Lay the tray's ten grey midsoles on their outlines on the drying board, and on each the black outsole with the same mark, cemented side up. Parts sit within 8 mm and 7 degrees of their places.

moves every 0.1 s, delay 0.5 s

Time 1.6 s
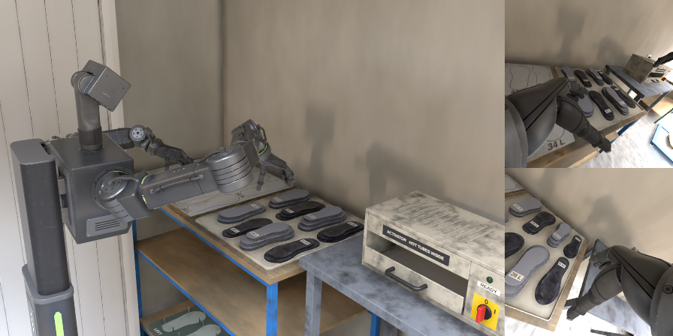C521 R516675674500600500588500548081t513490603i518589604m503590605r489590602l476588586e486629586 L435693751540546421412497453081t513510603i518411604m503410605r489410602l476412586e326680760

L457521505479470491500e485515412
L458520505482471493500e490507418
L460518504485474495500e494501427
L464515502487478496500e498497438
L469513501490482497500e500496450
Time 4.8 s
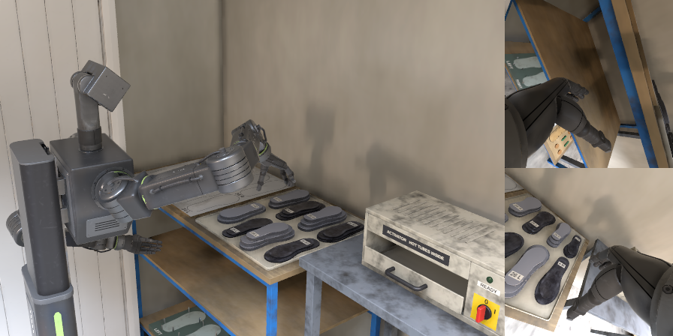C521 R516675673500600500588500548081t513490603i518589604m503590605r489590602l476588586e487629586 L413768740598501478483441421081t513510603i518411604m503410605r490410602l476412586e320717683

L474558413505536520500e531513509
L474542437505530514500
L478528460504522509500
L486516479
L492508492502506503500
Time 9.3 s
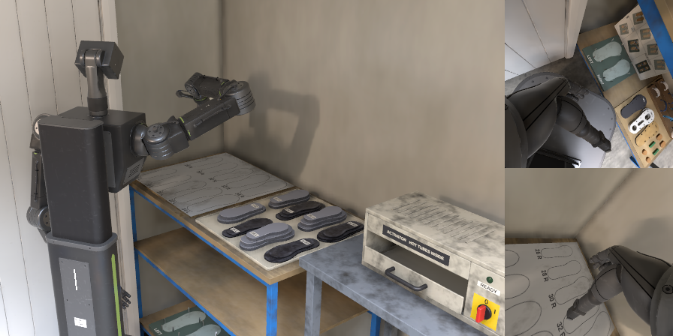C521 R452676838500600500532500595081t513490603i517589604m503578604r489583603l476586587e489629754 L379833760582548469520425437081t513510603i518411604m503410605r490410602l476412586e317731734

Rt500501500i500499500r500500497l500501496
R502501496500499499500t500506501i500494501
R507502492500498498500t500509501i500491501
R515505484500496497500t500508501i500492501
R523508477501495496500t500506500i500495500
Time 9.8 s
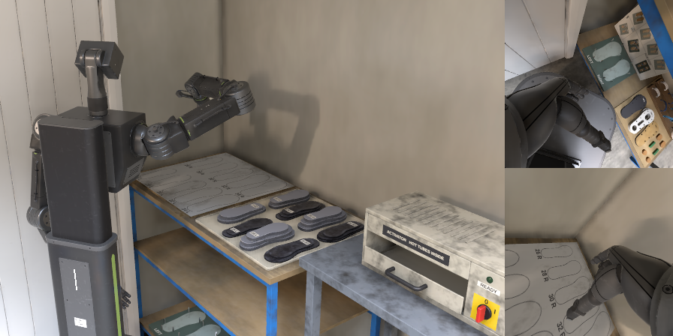C521 R452676838500600500532500595061t513489603i513589604m505536563r492533559l482532553e489629754 L379833760582548469520425437081t513510603i518411604m503410605r490410602l476412586e317731734

R532512468501493494500t500507501i500493501m500500499r500500499
R540514461501491493500t500501500i500499500
R546517455501490492500t499500500
R549518452501489491500t500499500e519532433
R550519450500488490500e513535432
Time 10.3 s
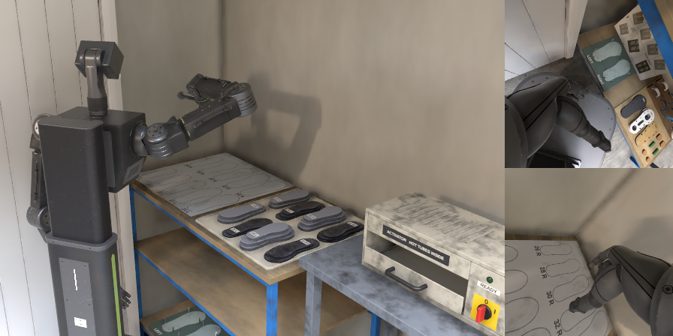C521 R455677835502600500530500595047t513499605i513579605m505536563r492533556l482533550e490630751 L379833760582548469520425437081t513510603i518411604m503410605r490410602l476412586e317731734

R551519450500488490500
R551520450500488490500
R551520449501489491500
R551520449501489490500
R551519449501489490500
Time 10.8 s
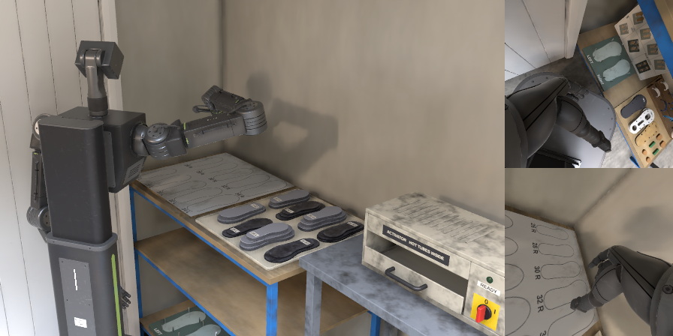C521 R472683819512599503517495598043t513501605i513577605m505536562r492533555l482533550e499640731 L379833760582548469520425437081t513510603i518411604m503410605r490410602l476412586e317731734

R552520449500488490500e476543442
R552520449500488490500
R552520449500488490500
R552520450501488490500e472529462
R552520449501488490500e473525467
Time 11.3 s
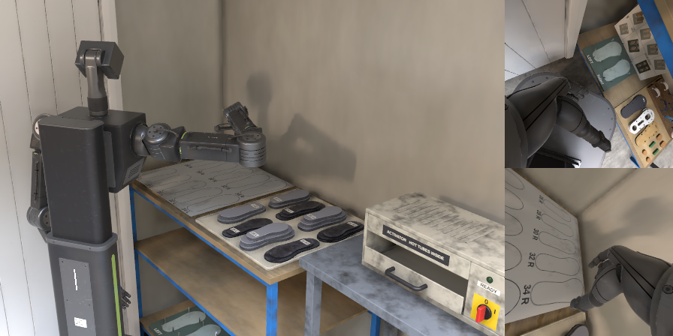C521 R494691799524597508500492600043t513501605i513577605m505536562r492533555l482533550e499657703 L379833760582548469520425437081t513510603i518411604m503410605r490410602l476412586e317731734

R552519449501488490500e476522474
R552519449501489489500e479519480
R553520450501489489500e484516487
R553520450501488489500e488514492
R553520450500488490500e493513498
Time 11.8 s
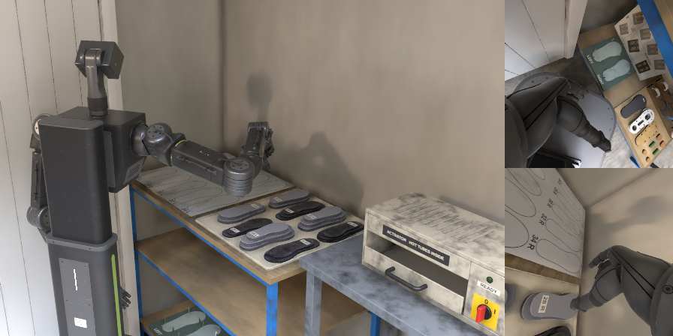C521 R515699779535593514482492598043t513501605i513577605m505536562r492533555l482533550e489672682 L379833760582548469520425437081t513510603i518411604m503410605r490410602l476412586e317731735

R552520450500488490500
R552520450501489490500
R548518453501489490500
R543516458500490491500
R534512467500492492500
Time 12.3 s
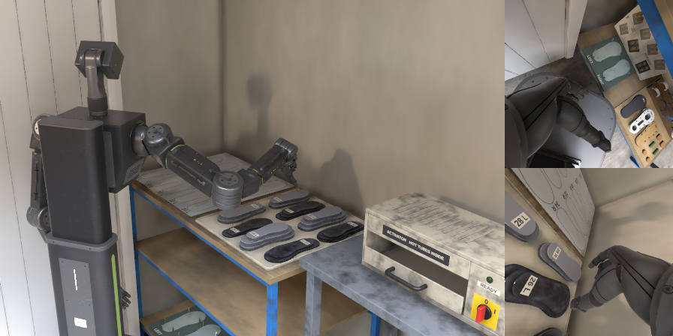C521 R537707759544587522465494594043t513501605i513577605m505536562r492533555l482533550e480680674 L379833760582548469520425437081t513510603i518411604m503410605r490410602l476412586e317731734

R526509476500495494500
R516505485499497496500
hold
hold
hold
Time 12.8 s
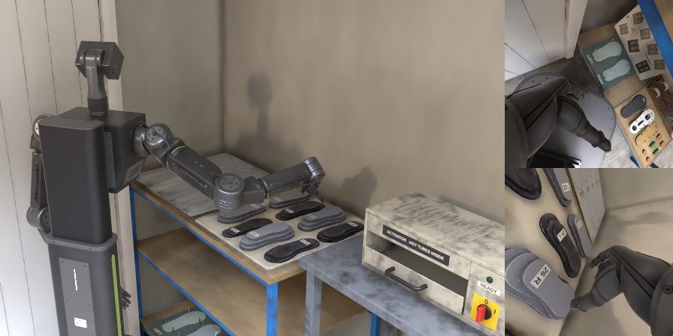C521 R557715740550581531450497587043t513501605i513577605m505536562r492533555l482533550e482683677 L379833759582548469520425437081t513510603i518411604m503410605r490410602l476412586e317731734

hold
hold
hold
hold
R498498501
hold
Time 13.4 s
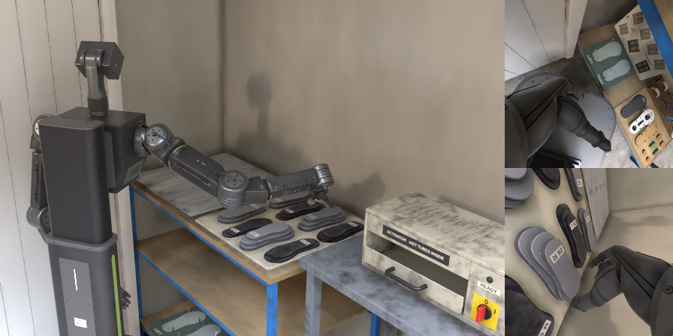C521 R563717735552579533447500585043t513501605i513577605m505536562r492533555l482533550e484682680 L379833760582548469520425437081t513510603i518411604m503410605r490410602l476412586e317731734

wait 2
R500500507500499500500
R500502514
R500511516500498500500
R500521513500498500500
R499525507500498500500
R499524504500498499500
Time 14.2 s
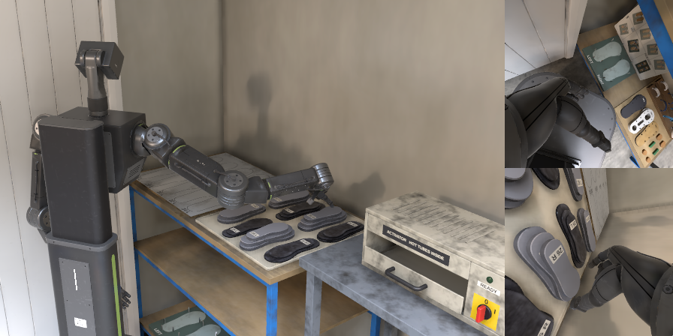C521 R563716735552579532447500585043t513501605i513577605m505536562r492533555l482533550e484682680 L379833760582548469520425437081t513510603i518411604m503410605r490410602l476412586e317731734

R499521501
R499519500
R499516500
R498512500i500497500
R499507500t500503500i500494500
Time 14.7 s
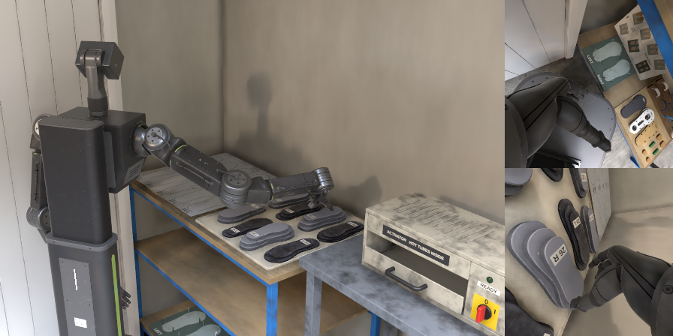C521 R563723740551579534445500584043t513501605i513577605m505536562r492533555l482533550e486683683 L379833760582548469520425437081t513510603i518411604m503410605r490410602l476412586e317731734

R499504500
Ri500494500
Rt500502500i500495500
Rt500502500i499500500
Rt500502500i500502500
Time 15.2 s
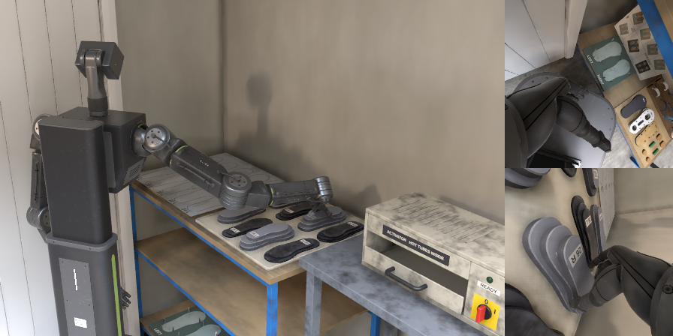C521 R563730740551579534444500583042t513501605i513576605m505536562r492533555l482533550e486685685 L379833760582548469520425437081t513510603i518411604m503410605r490410602l476412586e317731734

Rt500502500
Rt500503500
hold
Rt500503500
Rt500503500
hold
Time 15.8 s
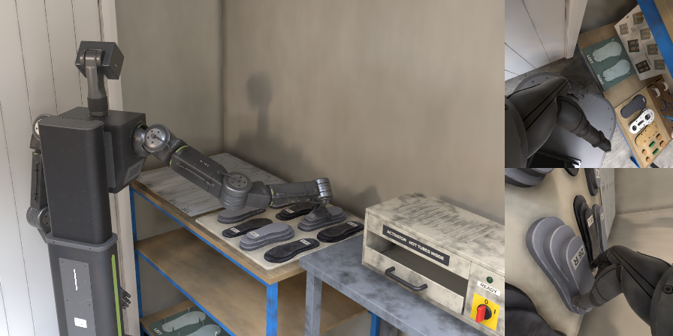C521 R563731740551579534444500583035t513506605i512571605m505536562r492533555l482533550e486685685 L379833760582548469520425437081t513510603i518411604m503410605r490410602l476412586e317731734

Rt500501500i500497500
R498497500t500505499i500491500m501500499r500501499l501500499
R498493500t500511499i500486499m501500497r500500497l501500498
R499487500t500513499i501487499
R495481505499501500500t500515498i501486498m500500497l501500498
R489478514497503498500t501516498m500500497r500500498l500500498
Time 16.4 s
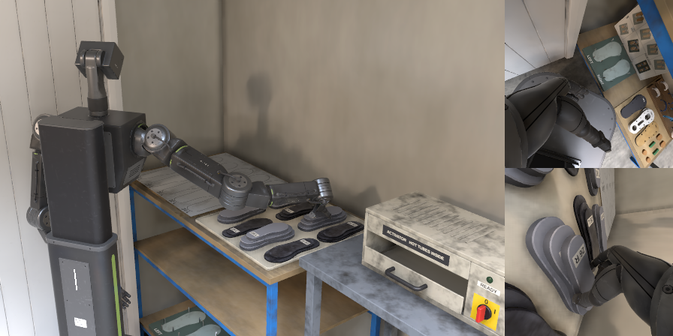C521 R563730740551579534444500583033t513509605i513572605m505536562r492533555l482533550e486685685 L379833760582548469520425437081t513510603i518411604m503410605r490410602l476412586e317731734

R479480526495505497500i501486498r500500498
R470486540493506495500m500500497r500500498l500500498
R461492550493506495500
R456496557494506495500t500513498m500500497r500500498l500501498
R453498560495505495500
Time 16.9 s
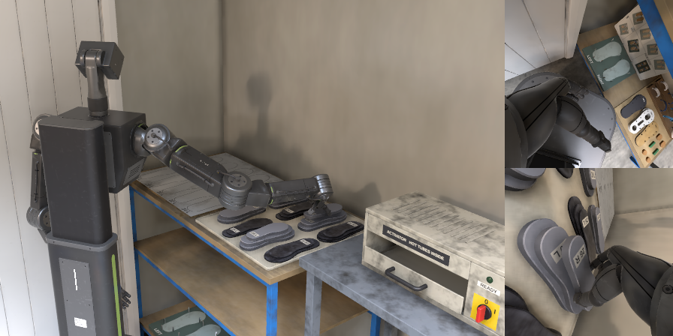C521 R562727741552579533445501583029t513511605i513568605m506536559r492533552l483533548e486684684 L379833760582548469520425437081t513510603i518411604m503410605r490410602l476412586e317731734

R452499562496504496500
R452499562496503497500m500501499r500501499l500501498
R452499561497502498500e524465527
R452499561e527462538
R451500561499501499500e526464544
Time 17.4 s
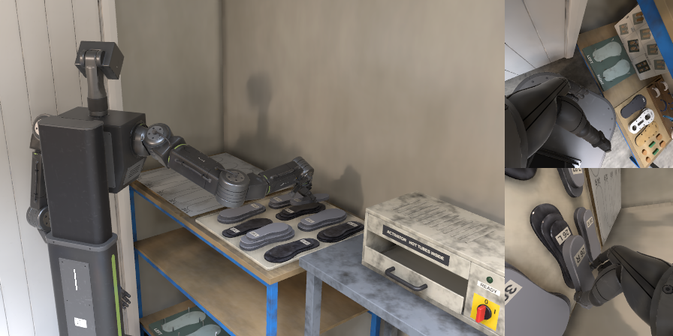C521 R550722757559578521453513587027t513513604i512567605m506536554r492533550l482534545e484680679 L379833760582548469520425437081t513510603i518411604m503410605r490410602l476412586e317731734

R451500561500500500500m500501500r500501499
R451500561
R452500561
R452500560t501514498i502485498r499501499
R452499560
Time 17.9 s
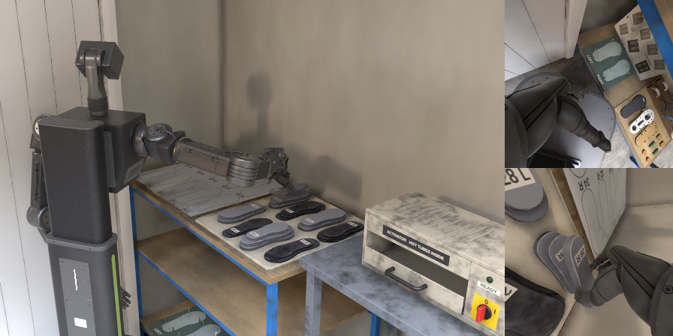C521 R534722779563576514458519588026t513513604i513566605m506537553r492534548l482535543e492668686 L379833760582548469520425437081t513510603i518411604m503410605r490410602l476412586e317731734

R452499559501499501500
R453499559
R453498559502498501500
R453498559502498501500
R453498558503497501500
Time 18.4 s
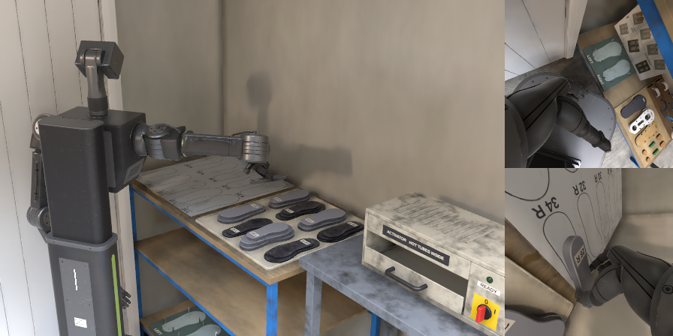C521 R516723804564576513458520588026t513514604i513565605m506538553r492535547l482535543e500658709 L379833760582548469520425437081t513510603i518411604m503410605r490410602l476412586e317731734

R453498558504496502500
R454499558505495503500
R454499558506495504500
R454500558507494504500
R457501555507493505500
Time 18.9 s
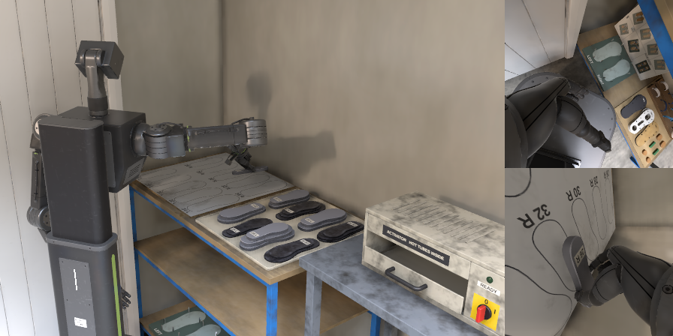C521 R496723830562577515456518588025t513514604i513564605m506538553r491536547l482535543e500655736 L379833760582548469520425437081t513510603i518411604m503410605r490410602l476412586e317731734

R461502549508492505500
R469501540508492505500
R477501529507494504500
R486500519505496503500
R493499510
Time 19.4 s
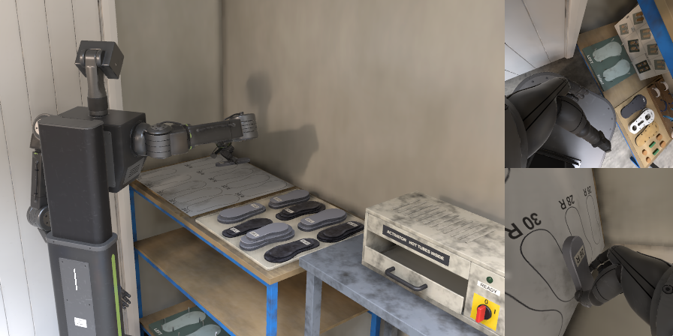C521 R478723854558578524450511586025t513514604i513564605m506538553r491536547l482535543e492657758 L379833760582548469520425437081t513510603i518411604m503410605r490410602l476412586e317731734

hold
hold
R500499499
hold
hold
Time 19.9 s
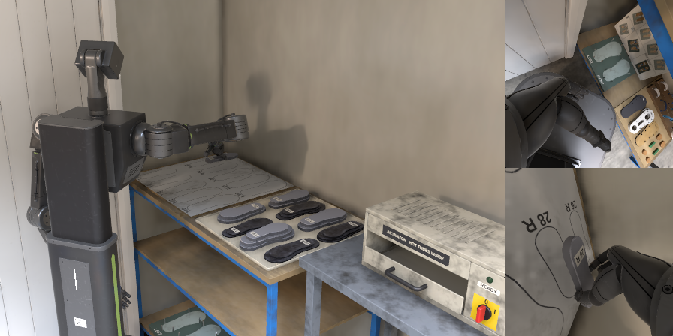C521 R467724868551579535443501582025t513514604i513564605m506538553r491536547l482535543e484661770 L379833760582548469520425437081t513510603i518411604m503410605r490410602l476412586e317731734

Rt502514498i500487498
hold
R500499498
hold
hold
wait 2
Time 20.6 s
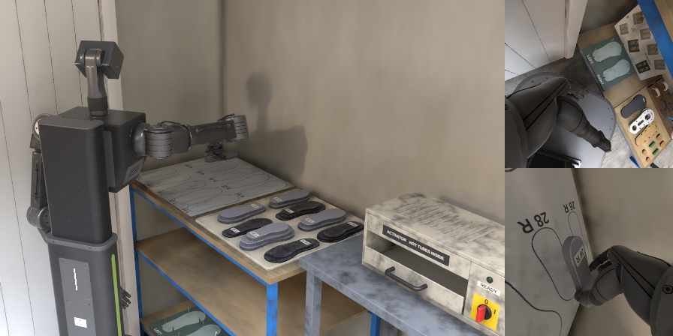C521 R466724869550579536442500582024t513514604i513564605m506538553r491536547l482535543e484662770 L379833760582548469520425437081t513510603i518411604m503410605r490410602l476412586e317731734

R493500505500499500500
R487502512500498500500e488499514
R479503521t499513498
R473504528500497499500
R468505533500496499500
R465506536501496499500
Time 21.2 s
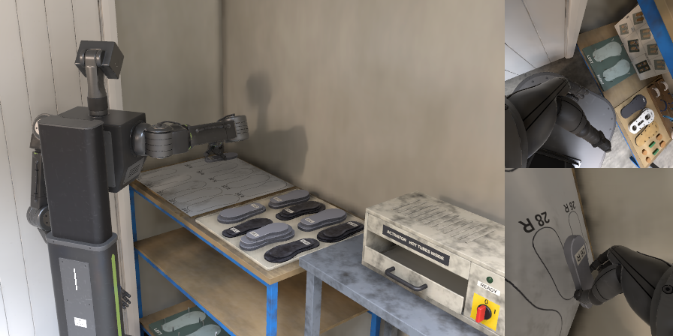C521 R467724869550579536442500582024t514515605i512565605m506538553r491536547l482535543e484662770 L379833760582548469520425437081t513510603i518411604m503410605r490410602l476412586e317731734

R466508535501496500500
R469509531501497500500
R478512522501497500500
R487515512
R495515504
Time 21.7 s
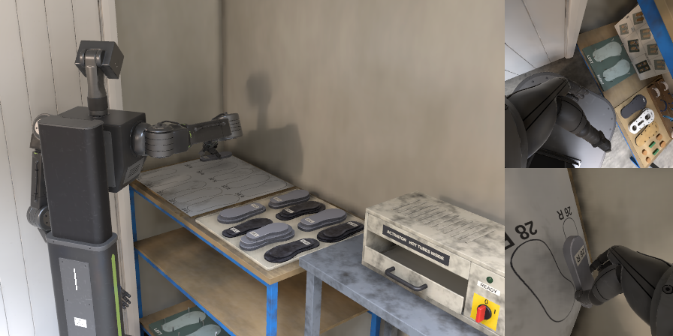C521 R459726877549579537440501580024t513515605i512564605m506538553r491536547l482535543e476662778 L379833760582548469520425437081t513510603i518411604m503410605r490410602l476412586e317731734

R498514500t500510498i501490498
R500510500t500503500i501497500
R499507499t500499500i500501500
R499504499t500499500i500501500
Rt500499500i500502500
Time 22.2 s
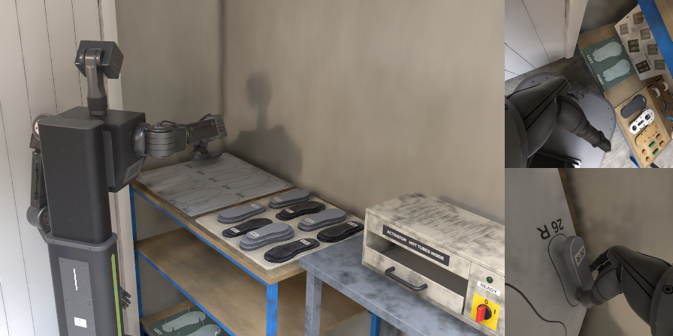C521 R449730889548579539436500577024t513515605i512564605m506538553r491536547l482535543e462667788 L379833760582548469520425437081t513510603i518411604m503410605r490410602l476412586e317731734

Rt500498500i500502500
Rt500495500i500505500m500500501r500499501l500500501
Rt500489500i500510500m500499504r500498503l501498502
Rt500492500i500508500m500498506r500499505l501498504
Ri501504500m500499506l500499503
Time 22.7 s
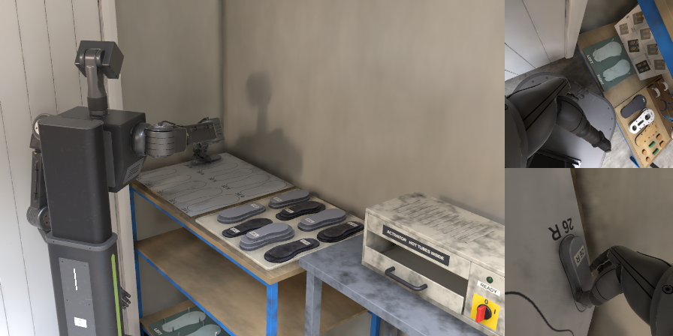C521 R448735889547579540436500577027t513512605i512567605m506538553r491536547l482535543e461670788 L379833760582548469520425437081t513510603i518411604m503410605r490410602l476412586e317731734

R500499499m500500505r500500502l500500502
Rr500500502l500500501
Rl500500501
Rm500500501r500500502l500500501
Rr500500502l500500501
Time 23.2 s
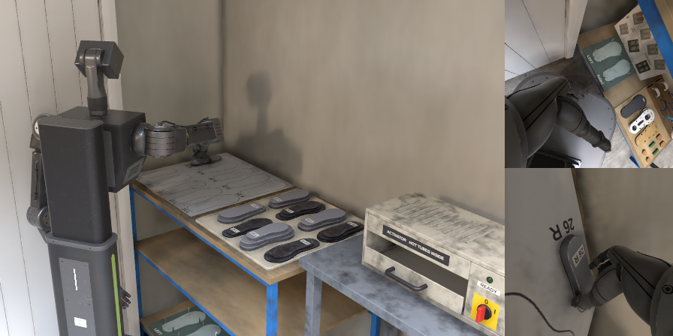C521 R448735889547579540436500577041t513503605i512576606m506537557r491534550l482533545e460670788 L379833760582548469520425437081t513510603i518411604m503410605r490410602l476412586e317731734

Rl501500501
Rl501500501
R499497499r500500501l501500501
R499493499l500500502
R499488499l500500501e502490501
R500485498
R500481498t500497500i500503500
R501477497
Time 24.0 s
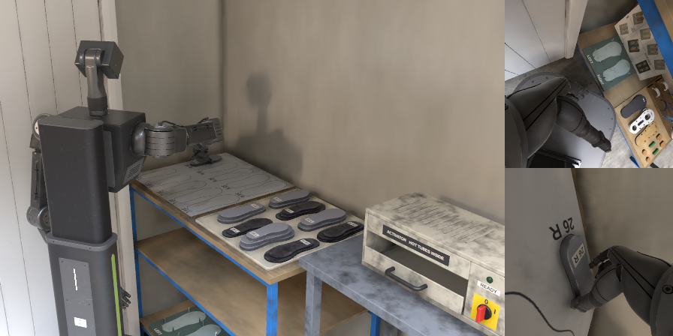C521 R448735889547579540436500577042t513502605i513577606m506537562r491534555l482533549e460670788 L379833760582548469520425437081t513510603i518411604m503410605r490410602l476412586e317731734

R507477490499500501500
R517480479499500502500
R528487466498501503500
R537492455497501503500
R543496448497501504500e548487457
